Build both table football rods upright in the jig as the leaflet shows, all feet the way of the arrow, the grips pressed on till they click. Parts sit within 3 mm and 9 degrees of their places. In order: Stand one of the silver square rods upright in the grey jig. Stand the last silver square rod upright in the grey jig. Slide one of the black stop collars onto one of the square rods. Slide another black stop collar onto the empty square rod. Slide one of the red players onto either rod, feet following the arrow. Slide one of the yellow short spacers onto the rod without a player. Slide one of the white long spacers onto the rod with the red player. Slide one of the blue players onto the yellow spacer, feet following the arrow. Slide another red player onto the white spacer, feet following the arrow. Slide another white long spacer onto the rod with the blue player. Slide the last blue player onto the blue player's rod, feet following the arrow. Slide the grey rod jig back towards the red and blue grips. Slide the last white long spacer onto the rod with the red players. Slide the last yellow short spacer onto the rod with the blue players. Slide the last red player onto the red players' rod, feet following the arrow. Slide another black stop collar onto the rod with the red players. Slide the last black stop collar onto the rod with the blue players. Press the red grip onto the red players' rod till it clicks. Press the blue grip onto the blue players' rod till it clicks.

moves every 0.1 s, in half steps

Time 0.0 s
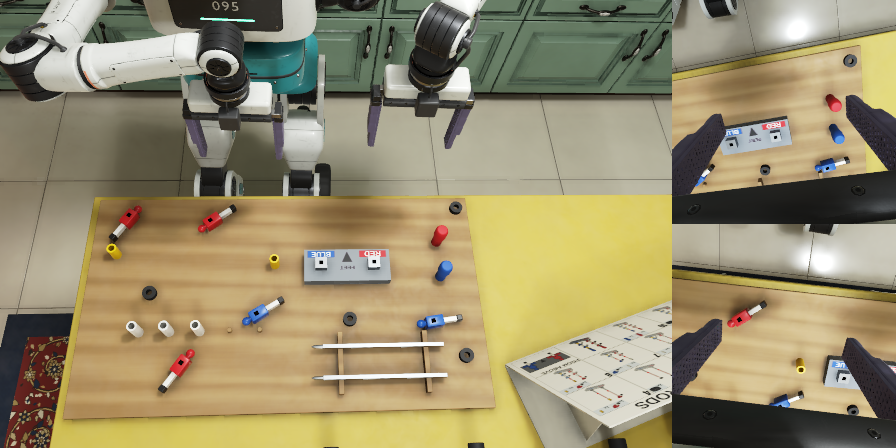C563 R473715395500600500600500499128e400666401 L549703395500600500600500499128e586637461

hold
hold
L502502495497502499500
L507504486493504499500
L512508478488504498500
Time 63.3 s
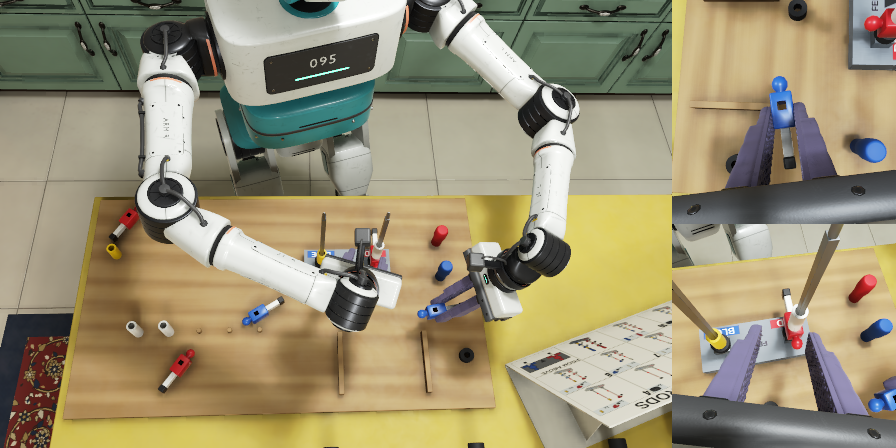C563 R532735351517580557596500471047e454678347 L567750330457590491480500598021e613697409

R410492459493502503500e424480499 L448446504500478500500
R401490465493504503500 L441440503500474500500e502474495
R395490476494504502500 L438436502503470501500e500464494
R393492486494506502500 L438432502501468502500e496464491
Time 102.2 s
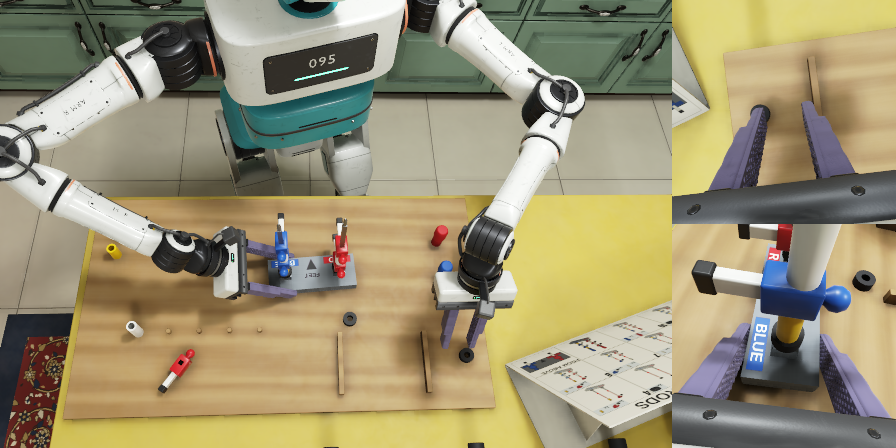C563 R498767354575565507509500400070e385686374 L575749315501593463400500497038e611687405

R557500518499504498500
R560500519499506498500
R558500519499506498500e569452441
R546500518e567448448
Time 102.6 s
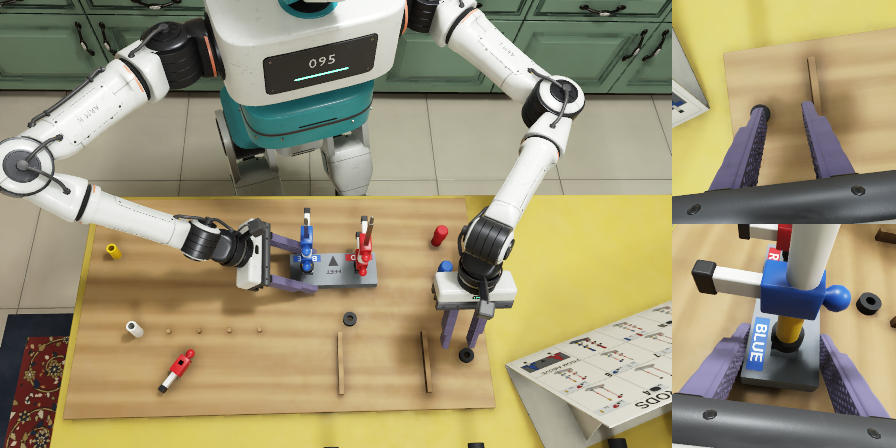C563 R509767357576565503504500400070e396679363 L575749315501593463400500497038e611687405

R531500513499500498500
R526498511499500498500e548474474
R525498509499502498500e534486482
R523500508e521496487
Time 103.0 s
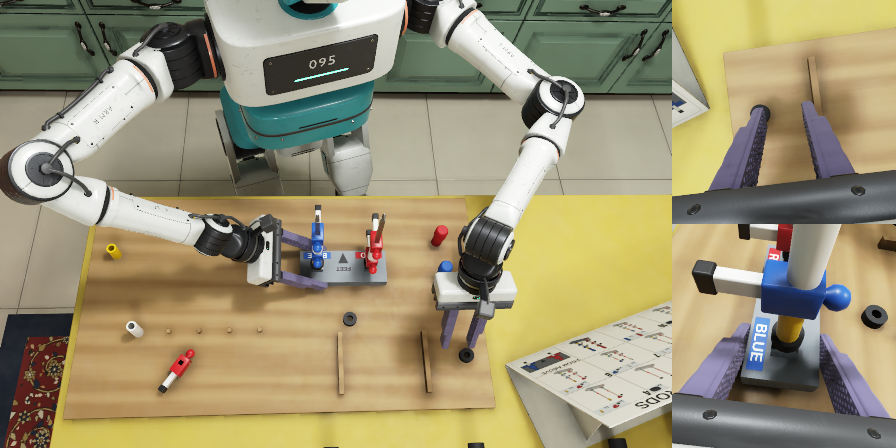C563 R513767358576565501502500400070e406672357 L575749315501593463400500497038e611687405

Re510504494
R508500503
hold
hold
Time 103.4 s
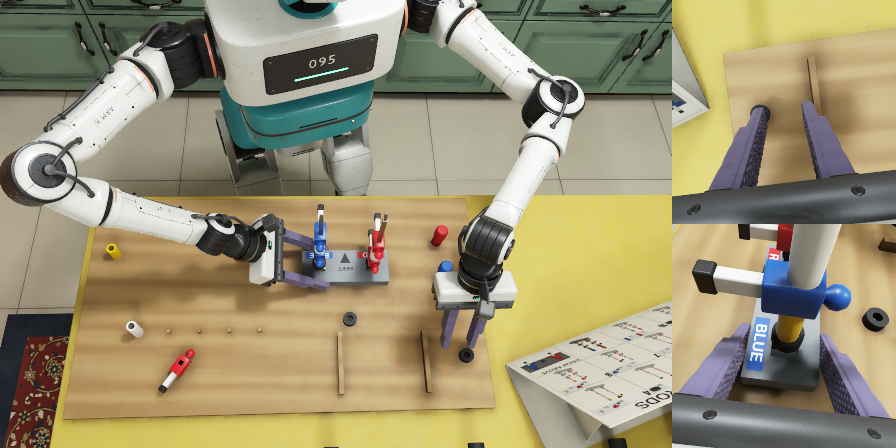C563 R514767358576565502502500400070e407672357 L575749315501593463400500497038e611687405

R500500500500500500500
hold
hold
hold
R500500500
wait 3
R500500500500500500518
hold
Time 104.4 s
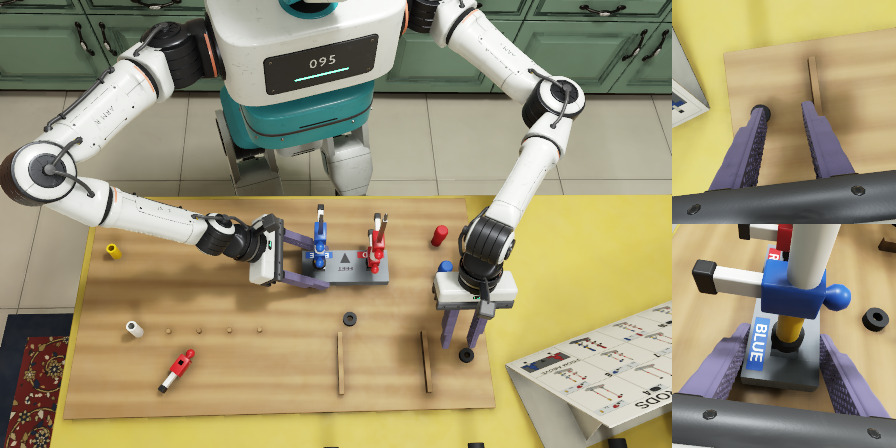C563 R514767358576565502502500400070e407672357 L575749315501593463400500497038e611687405

hold
hold
hold
hold
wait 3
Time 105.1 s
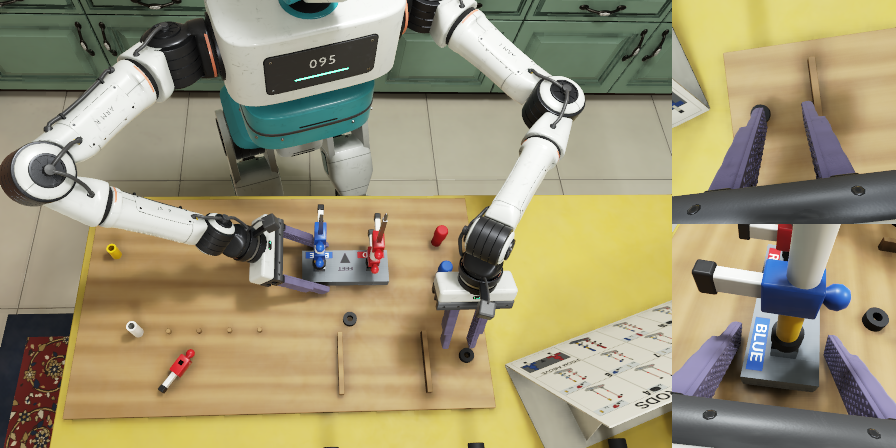C563 R514767358576565502502500400088e407672357 L575749315501593463400500497038e611687405

Re493510503
hold
hold
Re493508503
